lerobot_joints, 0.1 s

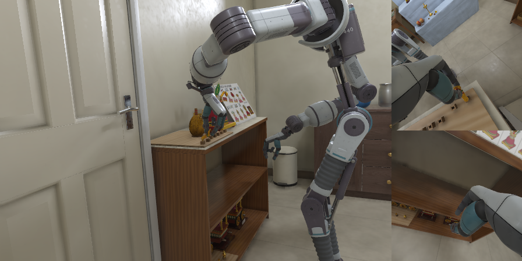R joints -17 37 -18 114 -11 -36 62, 358 -262 621, 11 16 -98, 98 -15 8, 15, tips 21 33 153, 23 82 155, 9 54 93. L joints 82 69 -91 119 85 -87 -131, 464 354 891, 31 0 -95, 95 -3 31, 0, tips 21 -41 153, 24 -71 155, 9 -53 89. Torso joints 534. Base. Camera -133 1552 1119, 48 -86 -16, -87 -48 -6
{"right_j1.pos": -17.1, "right_j2.pos": 37.4, "right_j3.pos": -18.1, "right_j4.pos": 114.4, "right_j5.pos": -11.3, "right_j6.pos": -36.2, "right_j7.pos": 62.0, "right_grip.pos": 13, "right_thumb_x.pos": 21.3, "right_thumb_y.pos": 33.2, "right_thumb_z.pos": 153.4, "right_index_x.pos": 22.8, "right_index_y.pos": 82.4, "right_index_z.pos": 154.9, "right_middle_x.pos": 8.9, "right_middle_y.pos": 54.5, "right_middle_z.pos": 92.5, "left_j1.pos": 81.8, "left_j2.pos": 68.9, "left_j3.pos": -91.3, "left_j4.pos": 119.2, "left_j5.pos": 85.5, "left_j6.pos": -87.2, "left_j7.pos": -131.1, "left_grip.pos": 0, "left_thumb_x.pos": 21.5, "left_thumb_y.pos": -41.3, "left_thumb_z.pos": 152.9, "left_index_x.pos": 24.3, "left_index_y.pos": -70.8, "left_index_z.pos": 154.5, "left_middle_x.pos": 8.9, "left_middle_y.pos": -53.3, "left_middle_z.pos": 89.1, "t1.pos": 534.2, "forward.pos": 0.0, "left.pos": 0.0, "turn_left.pos": 0.0}

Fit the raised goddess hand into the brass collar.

{"right_j1.pos": -17.1, "right_j2.pos": 37.4, "right_j3.pos": -18.1, "right_j4.pos": 114.4, "right_j5.pos": -11.4, "right_j6.pos": -36.1, "right_j7.pos": 62.0, "right_grip.pos": 13, "right_thumb_x.pos": 21.7, "right_thumb_y.pos": 33.7, "right_thumb_z.pos": 152.6, "right_index_x.pos": 22.6, "right_index_y.pos": 82.4, "right_index_z.pos": 154.2, "right_middle_x.pos": 8.9, "right_middle_y.pos": 54.4, "right_middle_z.pos": 92.5, "left_j1.pos": 82.3, "left_j2.pos": 69.3, "left_j3.pos": -90.8, "left_j4.pos": 119.8, "left_j5.pos": 86.1, "left_j6.pos": -87.9, "left_j7.pos": -131.0, "left_grip.pos": 0, "left_thumb_x.pos": 22.5, "left_thumb_y.pos": -48.2, "left_thumb_z.pos": 150.8, "left_index_x.pos": 25.0, "left_index_y.pos": -66.0, "left_index_z.pos": 153.1, "left_middle_x.pos": 8.9, "left_middle_y.pos": -53.4, "left_middle_z.pos": 85.0, "t1.pos": 534.2, "forward.pos": -0.1, "left.pos": 0.0, "turn_left.pos": 0.0}
